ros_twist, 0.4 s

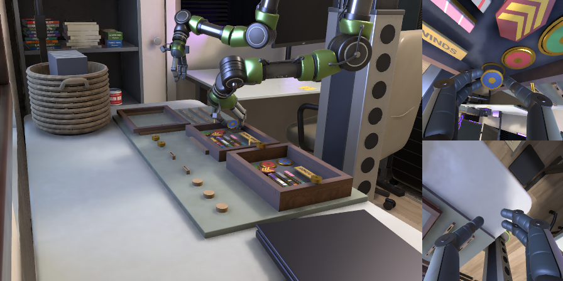R 403 -477 866, 0 0 -100, -64 -77 0, 29, tips 0 -24 146, 12 22 146, -12 23 147. L 372 -1 796, -48 -30 -83, 65 -75 -10, 33, tips 0 26 145, 12 -24 146, -12 -24 146. Base. Camera 942 1192 1196, -36 -87 -33, -93 38 2

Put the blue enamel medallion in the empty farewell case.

right_twist: {linear: {x: 0.000, y: 0.000, z: 0.000}, angular: {x: 0.00, y: 0.00, z: 0.00}}
right_gripper: {position: 0.029}
right_thumb: {thumb_x: 0.000, thumb_y: 0.000, thumb_z: 0.000}
right_index: {index_x: 0.000, index_y: 0.000, index_z: 0.000}
right_middle: {middle_x: 0.000, middle_y: 0.000, middle_z: 0.000}
left_twist: {linear: {x: -0.001, y: 0.001, z: -0.015}, angular: {x: 0.00, y: 0.01, z: -0.02}}
left_gripper: {position: 0.018}
left_thumb: {thumb_x: 0.000, thumb_y: 0.000, thumb_z: 0.000}
left_index: {index_x: 0.000, index_y: 0.000, index_z: 0.000}
left_middle: {middle_x: 0.000, middle_y: 0.000, middle_z: 0.000}
cmd_vel: {linear: {x: 0.000, y: 0.000}, angular: {z: 0.000}}
